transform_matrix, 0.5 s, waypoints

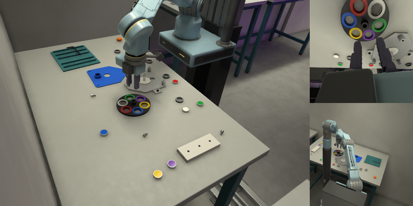R 616 422 97, -1 0 -100, 26 -97 0, 27. Base. Camera 923 1000 543, -44 -65 -62, -85 52 6
matrix: 0.966 0.260 -0.006 0.616 0.260 -0.966 -0.001 0.422 -0.006 0.000 -1.000 0.097; gripper: 0.027
base: 0.000 0.000 0.000

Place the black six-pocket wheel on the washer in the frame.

matrix: 0.966 0.259 -0.003 0.616 0.259 -0.966 0.001 0.423 -0.002 -0.002 -1.000 0.021
